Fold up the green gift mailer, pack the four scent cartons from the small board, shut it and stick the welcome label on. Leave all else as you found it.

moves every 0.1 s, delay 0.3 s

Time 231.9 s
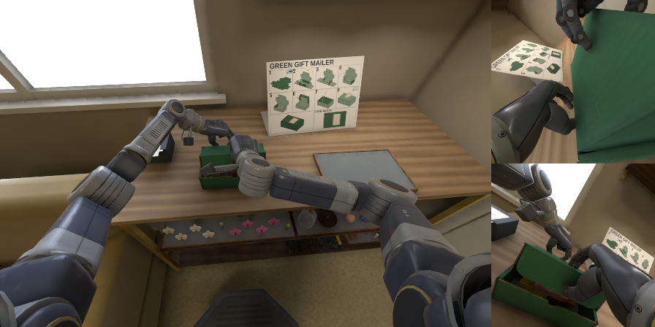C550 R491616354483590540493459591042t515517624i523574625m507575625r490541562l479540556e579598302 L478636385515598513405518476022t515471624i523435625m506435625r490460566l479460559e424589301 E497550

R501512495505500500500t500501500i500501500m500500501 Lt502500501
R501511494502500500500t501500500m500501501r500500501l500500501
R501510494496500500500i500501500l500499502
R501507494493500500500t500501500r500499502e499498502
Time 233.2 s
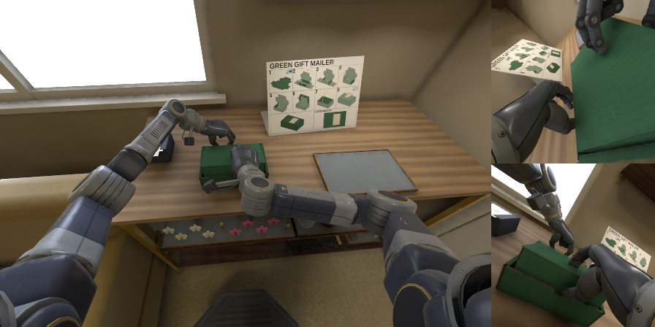C550 R492623351483587545493453588048t515514625i524575625m507578626r490541564l479539558e580602298 L478636385515598513405517476022t515471624i523435625m506435625r490460566l479460559e424589302 E497550

R499505496487499499500e496493506 Lt499501500
R499513498491500499500m499497499e498497503
R500517498495500500500i500501500
R500516497498500500500
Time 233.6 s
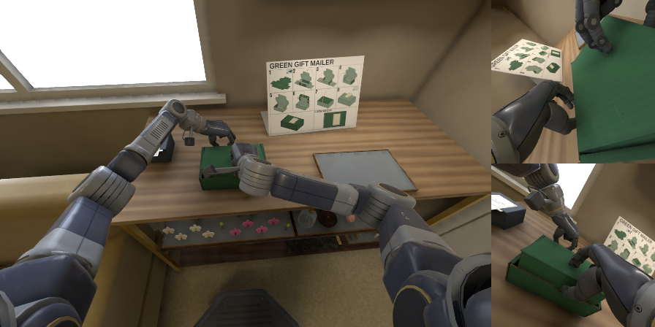C550 R492622348484596525492474596046t515516624i524575625m507579626r490541564l479539558e579599301 L478636385515598513405517476022t516471624i523435625m506435625r490460566l479460559e424589302 E497550

R501513498m500496500
R500510499
hold
Rm500497501
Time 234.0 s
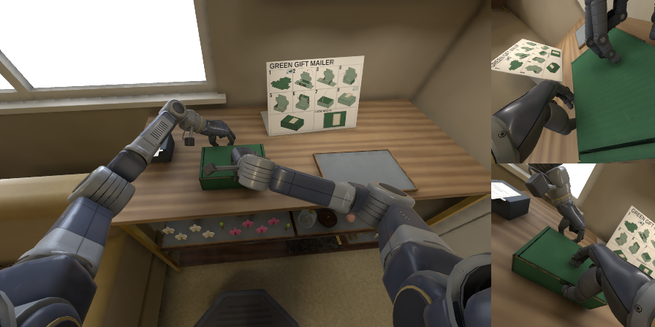C550 R492628347485597516491482598047t515516624i524577625m506579625r490541566l478539560e578600300 L478636385515598513405517476022t515472624i523435625m506435625r490460566l479460559e424589301 E497550

hold
hold
R502495496t500505500i500495500m500496501 L497487502t500504500i500496500m500496500
R504483493 L494473504
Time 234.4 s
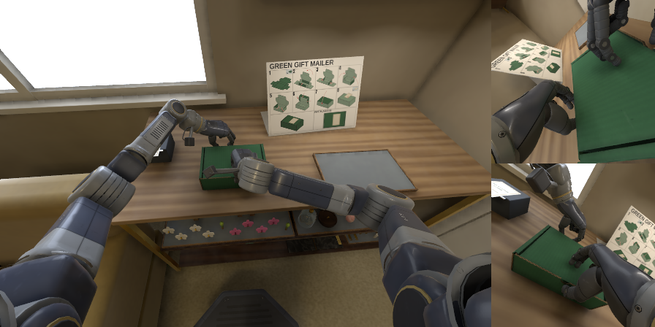C550 R492629348485597518491481598046t515516624i524577625m506578624r490541566l478539560e578601300 L478636385514598513405517476022t515472624i523435625m506435625r490460566l479460559e424589302 E497550

R506474495499499500500t500505500i500495500m500495500e504489506 L488463501501500499500
R508473496500497500500t500504500i500495500m500496500e509486505 L482461496503499497500
R511479501500491499500t500504500i500495500m500496500 L472473495508495490500
R513486508500484497500t500504500i500495500m500496500 L464487494514490484500
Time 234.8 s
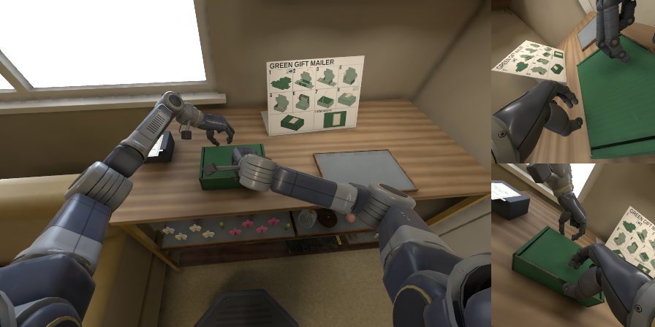C550 R493626346485597516491482598039t515520624i524573625m506574625r490541566l478539560e579600300 L477631386515598513405517475028t515475624i523432625m506432625r490460566l479460559e423587302 E497550

R514491513500478496500t500504500i500495500m500496500 L458497493517485480500e471547452
R516492514499475496500t500505500i500495500m500496500 L456500492519482479500e483552445
R518493515499474496500t499505500i500495500m500496500 L457501489518478481500e497552443
R518493516500473496500t499505500i500495500m500496500 L461500486515476484500
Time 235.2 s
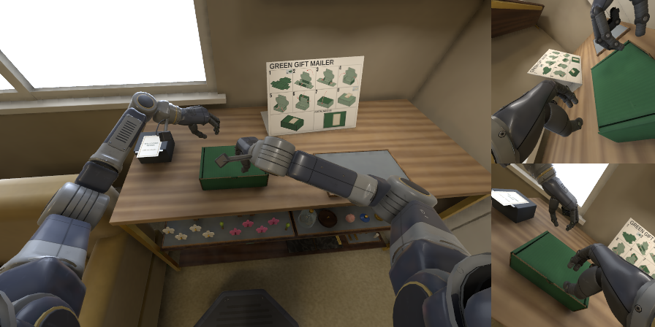C550 R498617348485598513473483595028t515525625i524567625m506569625r490541566l478539560e585595300 L464619385528591530412537470030t515476624i523431625m506431625r490460566l479460559e411593294 E497550

R517494515500474497500t500505500i500495500m500496500 L466499483512475486500
R516495514500475497500t500505500i500494500m500496500 L469500481509475488500
R516496515500475496500t500505500i500494500m500496500 L470499478507475490500
R516497515500475496500t500505500i500494500m500496501 L470498475505475491500
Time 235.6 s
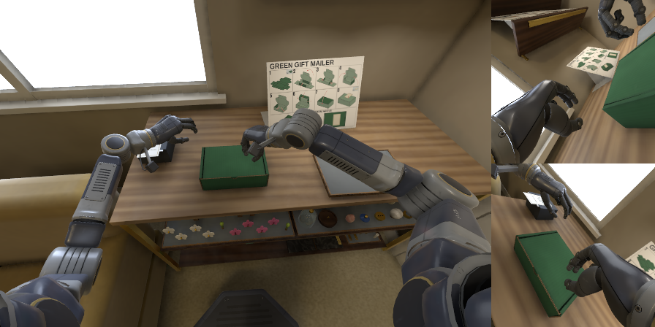C550 R505614355488599507438487577016t515531625i524560626m506564625r490541566l478539560e596586298 L446618381535570562439567458030t515476624i523431625m506431625r490460566l479460559e409614269 E497550

R516497514500474496500t500505500i500494500m500496501 L470497471502475492500
R516498514500473496500t500505500m500495500 L469496467499475492500
R515498513500475496500t500505499m500494499 L469496466496477492500
R514499512501477497500t500504499m500494499e484488516 L470496466493480493500
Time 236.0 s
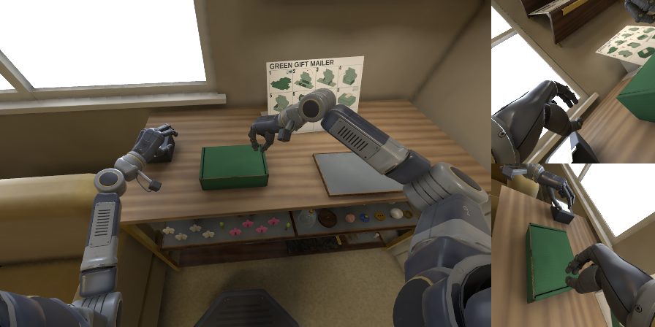C550 R512613362492600503413491549004t515537625i524553626m506559626r490541566l478539560e597582299 L432617372517560578468579447030t515476624i523431625m506431625r490460566l479460559e422628249 E497550

R512499511501479497500t501512496i498494498m500495498l501500499 L471497467491483494500
R510500509500483497500t503526488i496487494m499490494r500500497l501500498 L474498470491486494500
R505500505500490498500t504531484i495484492m498487492l501500497 L484499482494491496500
R502499501t503521490i497489495m499492495r500500497 L495500493
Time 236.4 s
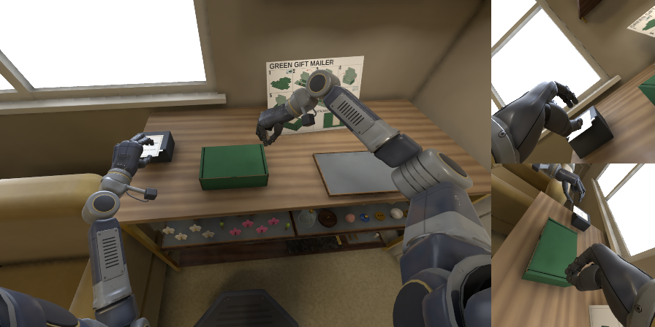C550 R519612368496600501401496515000t515541624i524551626m506552625r490541566l478539560e591578305 L418615357498564577497577436030t515476624i523431625m506431625r490460566l479460559e441633236 E497550

R501499499t502511495i498494497m498497498r500500497l501500497
Rt500502498i499499499m497501500
Rt500499500i499500500m499502501r500500497l500500498
Rr500500497l500500498
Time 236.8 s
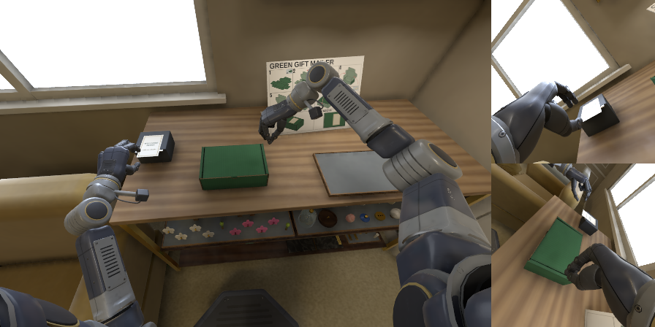C550 R521612370498600500400498502000t516545623i525549625m508551624r490541562l479539557e587575308 L412615350493569572508572431030t515476624i523431625m506431625r490460566l479460559e447634234 E497550

Rt501500500r499501498l500501499 L500500500
Rr499501500l500501500 L500501501
hold
Rr500500501l500500501
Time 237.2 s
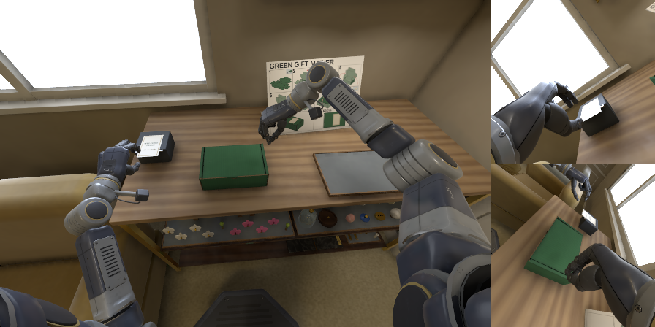C550 R521612370498600500400498502000t515544623i524551626m506553625r491540559l479540554e587575308 L412615351493569572507572431030t515476624i523431625m506431625r490460566l479460559e446634234 E497550

Rr500500501
hold
Rm500499500 L501504501503501501500
L501512504508501501500
L500519506512500501500
L499521507513499501500
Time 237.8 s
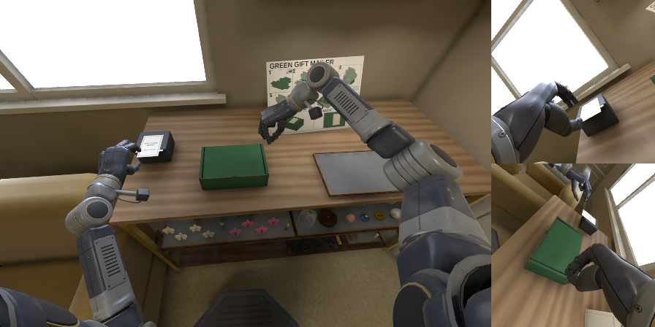C550 R521612370498600500400498502000t515543623i524551626m506553625r490541560l478540554e587575308 L412615351493569572507572431030t515476624i523431625m506431625r490460566l479460559e446634235 E497550

L498520508512499501500
L499518509511500501500
L498514511508499501500
L497508515505499501500
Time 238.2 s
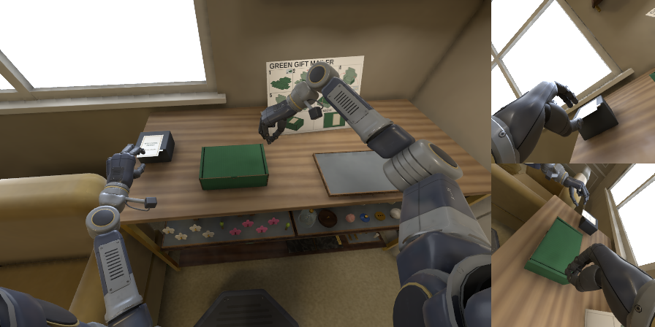C550 R521612370498600500400498502000t515543623i524551626m506552625r490541560l478540554e587575308 L412622354492558581506582443030t515476624i523431625m506431625r490460566l479460559e451633232 E497550

Ri499498499 L497504518
Rt501502499 L498502519
L499501515
Rt501502500 L500500507
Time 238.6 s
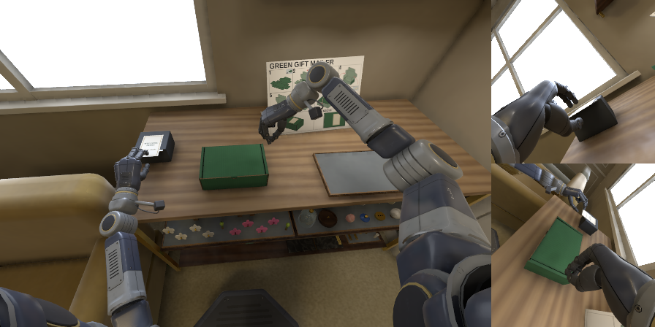C550 R521612370498600500400498502000t515543623i524551626m506552625r490541560l478540554e587575308 L411628360491547588505588453030t515476624i523431625m506431625r490460566l479460559e448634234 E497550

hold
L500498498
hold
hold
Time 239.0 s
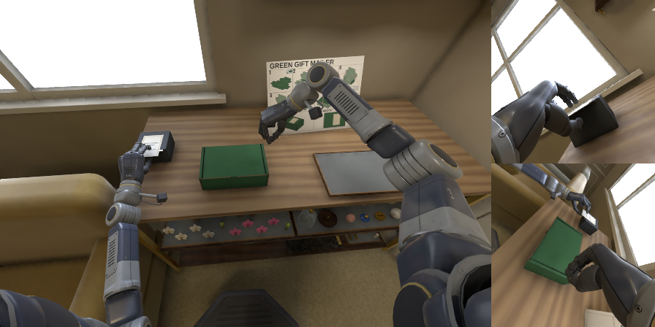C550 R521612370498600500400498502000t515543623i524551625m506552625r490541560l478540554e587575308 L411629367491547588505588453030t515476624i523431625m506431625r490460566l479460559e441633237 E497550

hold
hold
L500499498
hold
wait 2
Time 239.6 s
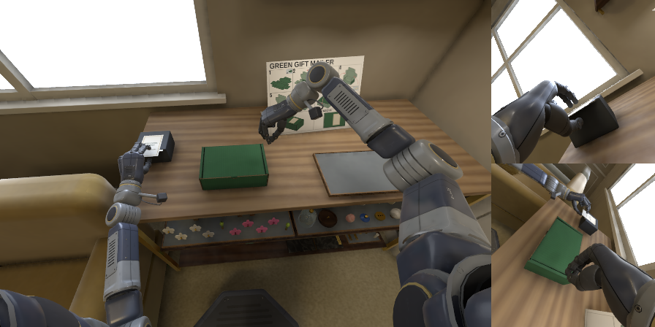C550 R521612370498600500400498502000t515543623i524551625m506553625r490541560l478540554e587575308 L410629367491547588505588453030t515476624i523431625m506431625r490460566l479460559e441633237 E497550

Lt500496500i500504500m500505500
hold
Lt500496500m500505500
Lt500497500i500504500m500505500
Lt500497500m500505500
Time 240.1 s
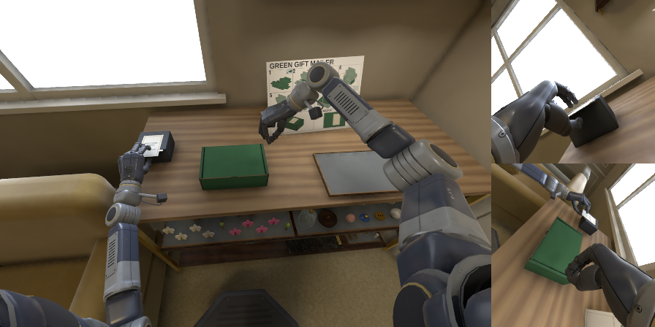C550 R521612370498600500400498502000t515543623i524551625m506553625r490541560l478540554e587575308 L410629366491547588505588453026t515474624i523433625m506433625r490460566l479460559e441633237 E497550

Lt499497500i500504500m500505500
Lt499497500i500504500m500505500
Lt500497500i500504500m500505500
Lt500496500i500504500m500505500
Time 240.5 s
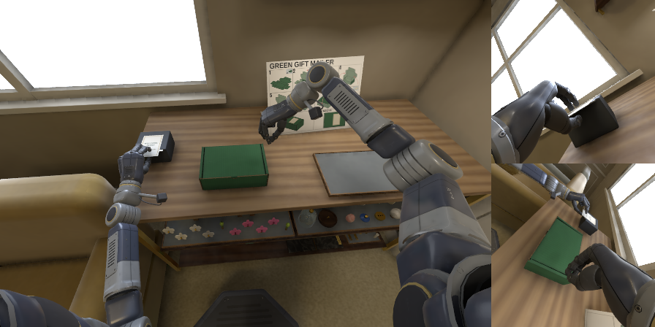C550 R521612370498600500400498502000t515543623i524551625m506553625r490541560l478540554e587575308 L410629366491547588505588453017t516470624i523437625m506440625r490460566l479460559e441633237 E497550

Lt500496500i500504500m500505500
Lt500496500i500504500m500505500
Lt500496500i500504500m500500499
Lt500496500i500505500m500499499
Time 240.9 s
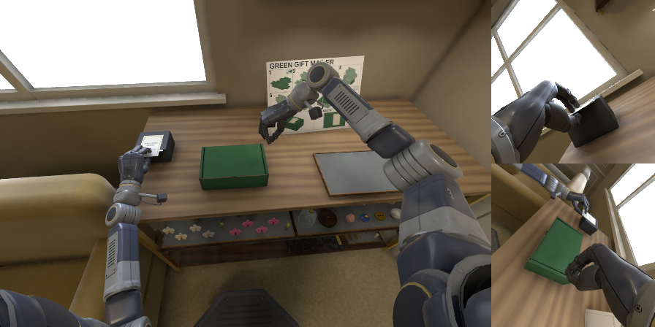C550 R521612370498600500400498502000t515543623i524551625m506553625r490541560l478540554e587575308 L410629366491547588505588453007t515466624i523442625m506445626r490460566l479460559e441633237 E497550

Lt500501500i500505500
L500499499t500496499i500501499m500506499
Rt501501499 Lt501490497i499503498m499508498r500500497l500500498
Lt502485495i498505497m499508497
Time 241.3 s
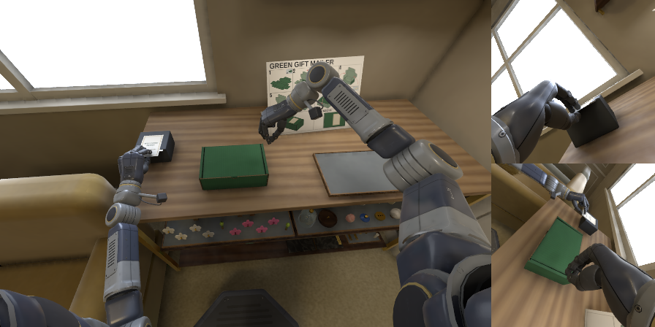C550 R521612370498600500400498502000t515543623i524551625m506553625r490541560l478540554e587575308 L410629366491547588505588453002t515463625i524446626m507445625r490460566l479460559e441633237 E497550

Lm499508496r500500497l500500497
Lt502488496r500500497
Lt502489496r500500497l501499498
Lr500500497l501499498
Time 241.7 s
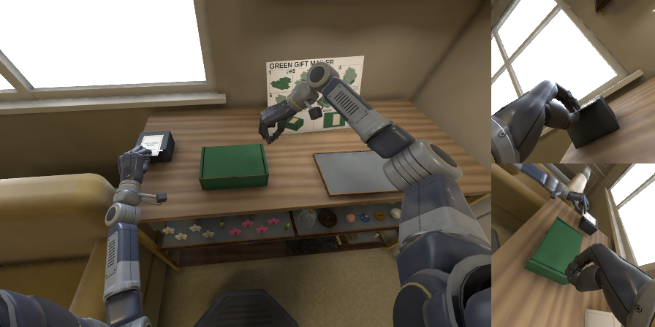C550 R521612370498600500400498502000t515543623i524551625m506553625r490541560l478540554e587575308 L410628366491546588505589454000t515461624i523448625m506447626r490460563l479460557e441633237 E497550

Lm499509495r500500497l500499498
hold
Lr500499497l500500498
L499499498
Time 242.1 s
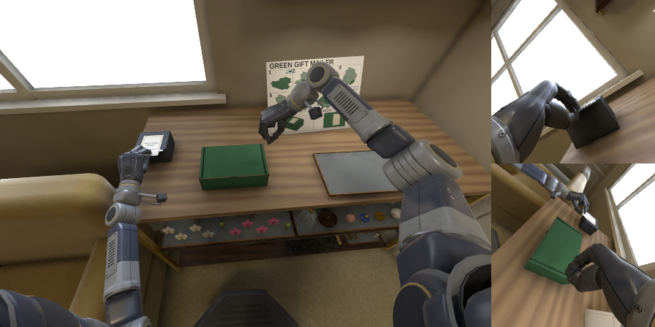C550 R521612370498600500400498502000t515543623i524551625m506553625r490541560l478540554e587575308 L410628366491546588505589454000t515460624i523448625m506447626r490460560l479459554e441633237 E497550

L500494496500500500500l500499498
L500488494502500500500
Rt501502500 L500481491503500500500t501489496r499499499
L501477490504500500500
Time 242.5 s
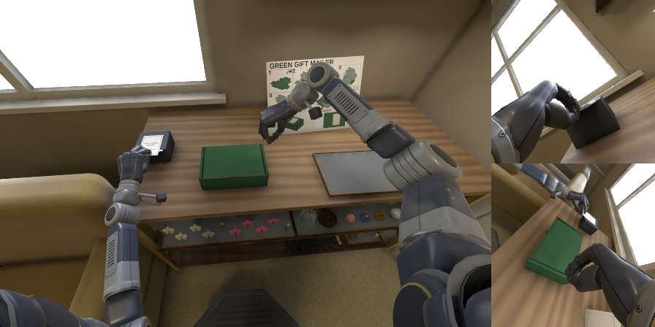C550 R521612370498600500400498502000t515543623i524551625m506553625r490541560l478540554e587575308 L410628366491546588504589454000t515460624i523448625m506447625r490459557l479459552e441633237 E497550

L501475491505500501500
L501474492506500501500
L501471492506500501500
L508470494504503502500
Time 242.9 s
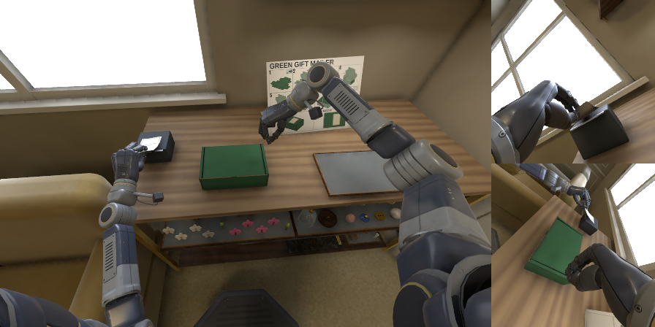C550 R521612370498600500400498502000t515543623i524551625m506553625r490541560l478540554e587575308 L411620363491542590504591458000t515459623i523448625m506449624r490458556l478458551e443634236 E497550

L520472497500507505500e488499500
L530475501496510507500e481498502
L535478504493511508500e477497506
L542481507493511507500e476497510
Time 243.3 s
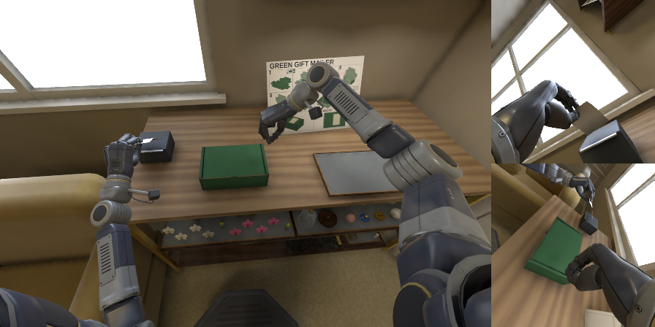C550 R521612370498600500400498502000t515543623i524551625m506553625r490541560l478540554e587575308 L414607361493536593500593464000t515459623i523448625m506449624r490458556l478458551e444634235 E497550

L545484508493509505500
L546487509494506502500
L547490510495504500500
L546494509496501499500
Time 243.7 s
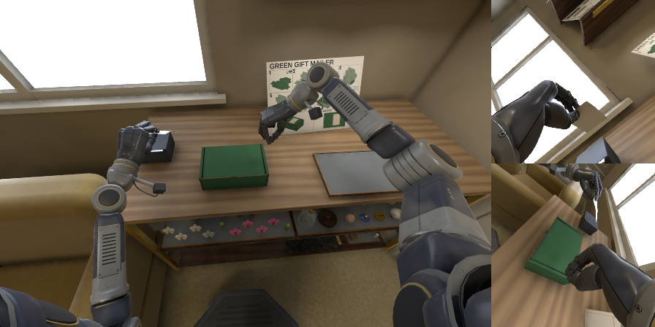C550 R521612370498600500400498502000t515543623i524551625m506553625r490541560l478540554e587575308 L428600363501544590485589457000t515459623i523448625m506450624r490458556l478458551e435633237 E497550

L544497508497499498500
L542500506498498496500t500490496i499505498m500506497r500499500
L539502504499496496500
L536504501500495496500
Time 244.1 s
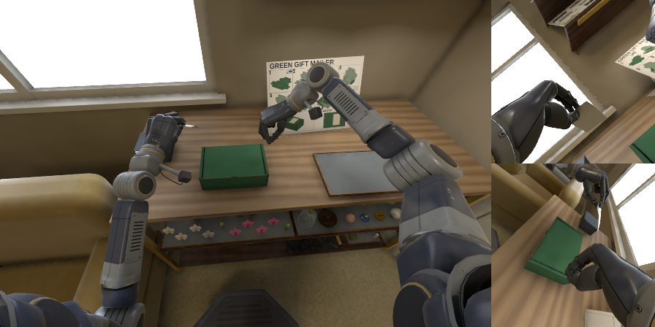C550 R521612370498600500400498502000t515543623i524551625m506553625r490541560l478540554e587575308 L448596368506551586481585451000t515459623i523447625m506449624r490458556l478458551e434632245 E497550

L534505499501495495500
L532507497502495495500
L530508494503494495500
L529508490504494495500
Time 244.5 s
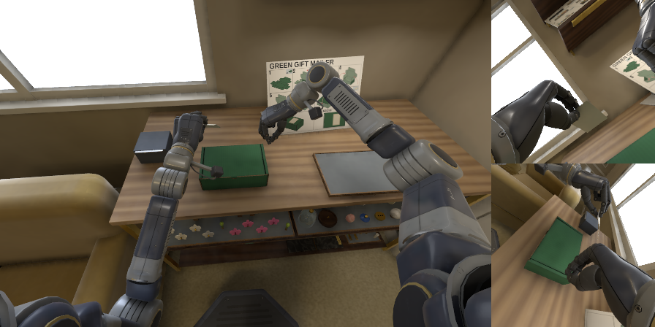C550 R521612370498600500400498502000t515543623i524551625m506553625r490541560l478540554e587575308 L467597370504552585490585448000t515460623i523448625m507450624r490457556l478458551e441633249 E497550

L529509487505493494500
L527511484506492494500
L526511479507493495500
L524511475508493495500
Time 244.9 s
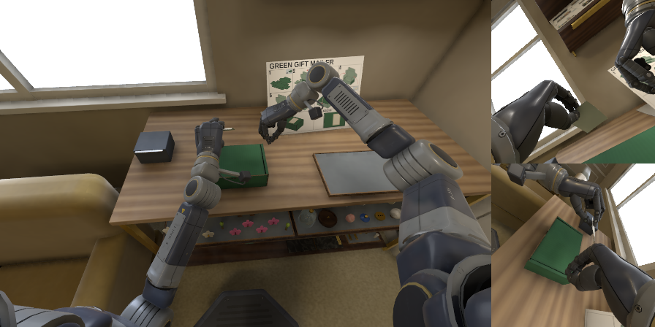C550 R521612370498600500400498502000t515543623i524551625m506553625r490541560l478540554e587575308 L480601367501548588501588452000t515460623i523448625m507450624r490457556l478458551e447633247 E497550

L522512472509493495500
L516510476507494497500
L507504488504497498500t499490496
L501500497
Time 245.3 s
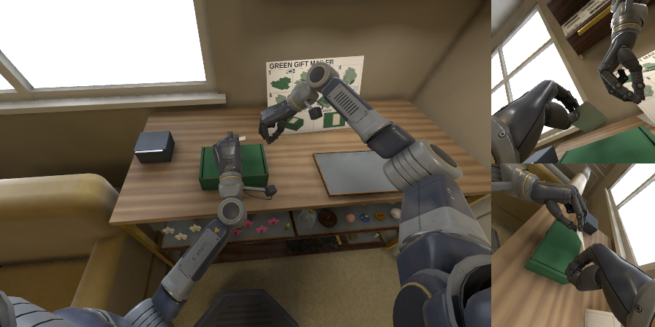C550 R521612370498600500400498502000t515543623i524551625m506553625r490541560l478540554e587575308 L491606358495539592513592462000t515460623i523448625m507450624r490457556l478458551e448633244 E497550

Rt501501499
hold
hold
hold
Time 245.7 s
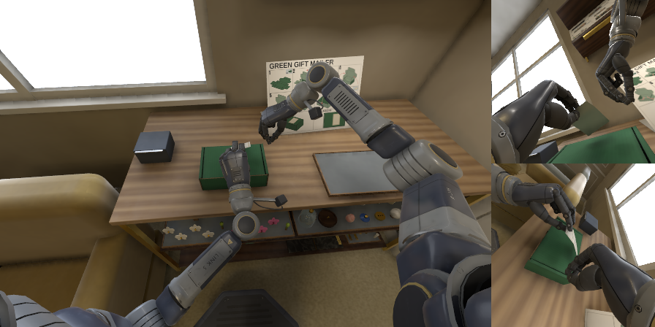C550 R521612370498600500400498502000t515543623i524551625m506553625r490541560l478540554e587575308 L494608354492534594517593468000t515460623i523448625m507450624r490457556l478458551e447633244 E497550

L499500500
hold
hold
L499499499
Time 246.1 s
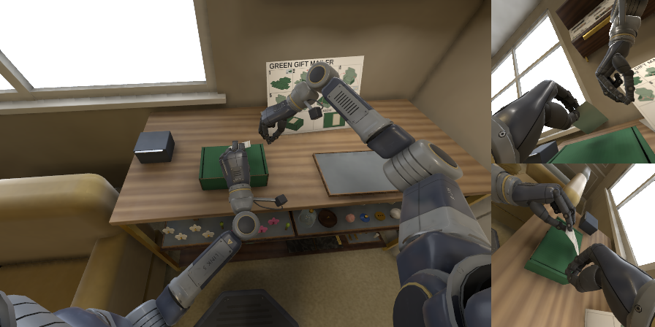C550 R521612370498600500400498502000t515543623i524551625m506553625r490541560l478540554e587575308 L494607354492534594517593468000t515460623i523448625m507450624r490457556l478458551e447633244 E497550

Rt501502500
L499500499500500501500
L499501499499501504500
L499502499499503508500
L499502498500504510500
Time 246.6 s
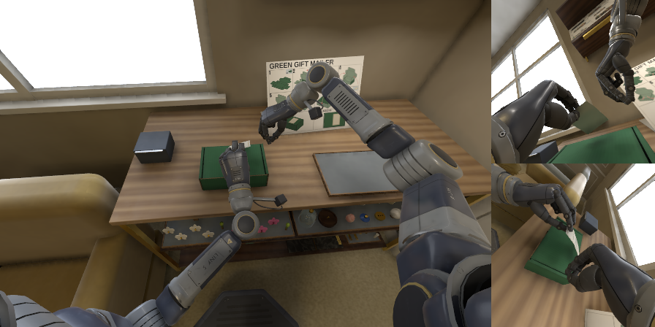C550 R521612370498600500400498502000t515543623i524551625m506553625r490541560l478540554e587575308 L494608354492534594517593468000t515460623i523448625m507450624r490457556l478458551e447633244 E497550

L500502498500504510500
L500502498499504510500
L499502499499503510500
L499501499500502506500
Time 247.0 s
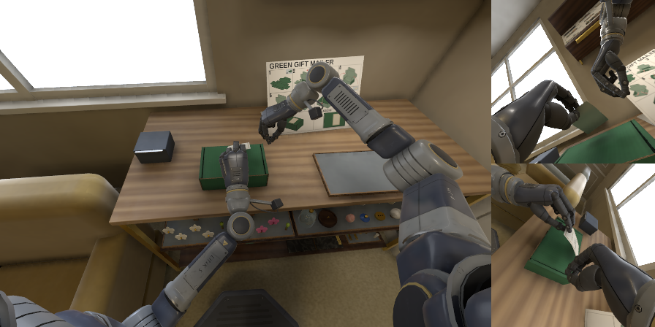C550 R521612370498600500400498502000t515543623i524551625m506553625r490541560l478540554e587575308 L494609354492534594504594466000t515460623i523448625m507450624r490457556l478458551e446634241 E497550

hold
hold
L499499499500500500500
hold
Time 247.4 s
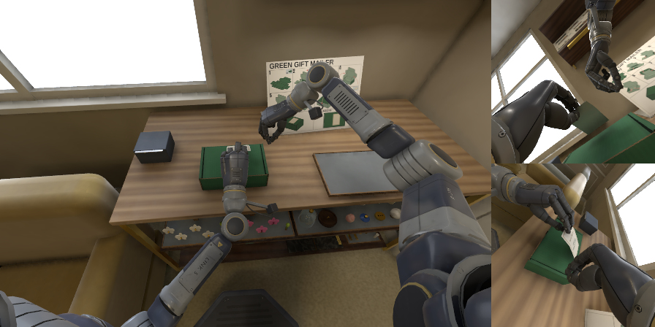C550 R521612370498600500400498502000t515543623i524551625m506553625r490541560l478540554e587575308 L494610354491534594492593465000t515460623i523448625m507450624r490457556l478458551e446634239 E497550

Lt498491497m499507497e497500504
L500500499
Le495499506
hold
Le494499506
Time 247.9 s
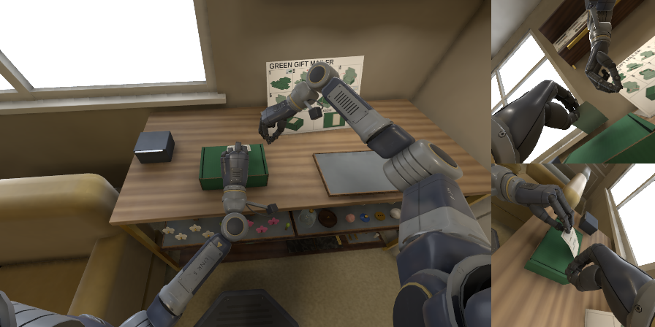C550 R521612370498600500400498502000t515543623i524551625m506553625r490541560l478540554e587575308 L494609354491534594492593465000t515460623i523448625m507450625r490457556l478458551e445634239 E497550

Le493500508
Le492499509
Le491499510
Le489498513
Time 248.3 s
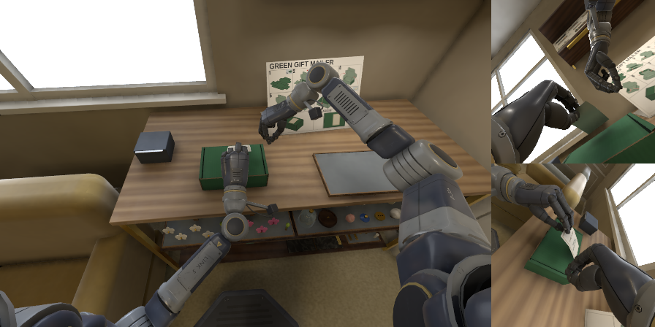C550 R521612370498600500400498502000t515543623i524551625m506553625r490541560l478540554e587575308 L494610354491534594492593465000t515460623i523448624m506450625r490457556l478458551e443633241 E497550

L499499499e486497516
Le483495520
Le481492524
Le479490528
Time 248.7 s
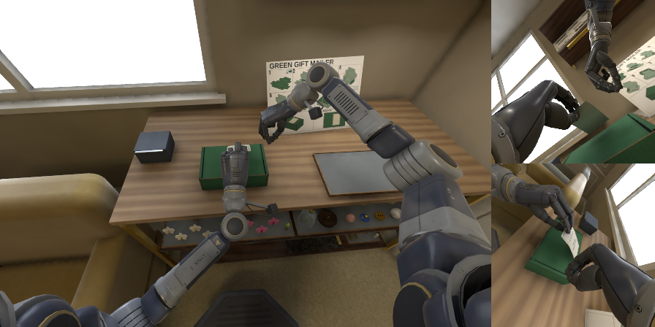C550 R521612370498600500400498502000t515543623i524551625m506553625r490541560l478540554e587575308 L494609354492534594492593465000t515460623i523448624m506450625r490457556l478458551e439633245 E497550

Le479487531
Lt499490496e480484533
Le482481535
Li500504498e485481534
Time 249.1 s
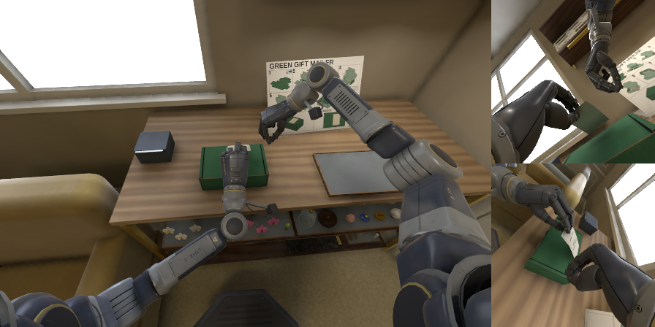C550 R521612370498600500400498502000t515543623i524551625m506553625r490541560l478540554e587575308 L494609354492534594492594466000t515460623i523448624m506450625r490457556l478458551e431630254 E497550

Le492487522
hold
Li499503499m499507496
hold
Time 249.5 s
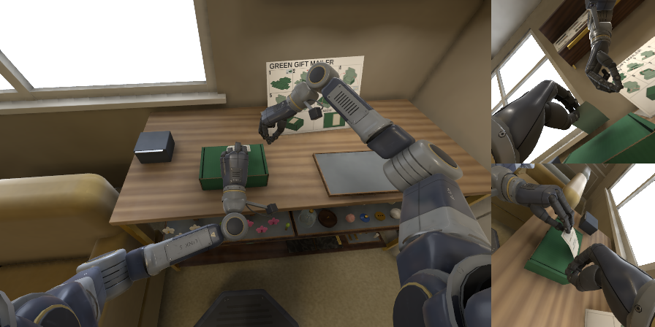C550 R521612370498600500400498502000t515543623i524551625m506553625r490541560l478540554e587575308 L494609354492534594492594466000t515460623i523448624m506450625r490457556l478458551e422622268 E497550

hold
R495501502 L500502499500499501500
R491501504t501496500i500503500m501503500r500500502l500500501 L500504499500498501500
R489501505t501488501i502512501m501510500r500501503l500500503 L500504499500497500500
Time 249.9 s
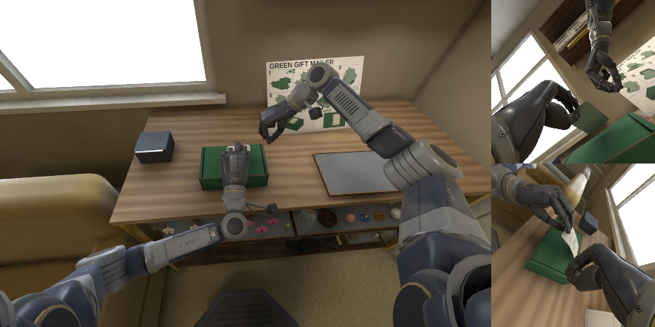C550 R521612370498600500400498502000t515543623i524551625m506553625r490541560l478540554e587575308 L494609354492534594492593465000t515460623i523448624m506450625r490457556l478458551e422621270 E497550

R490501504t501484501i500512500m500513500r500500504 L499504499500497500500
R492501503i500512500r500500502 L500505499
R495500502r500500502l500500502 L500505499
R496500501500499500500t499498500i499503500r500500502 L500507499
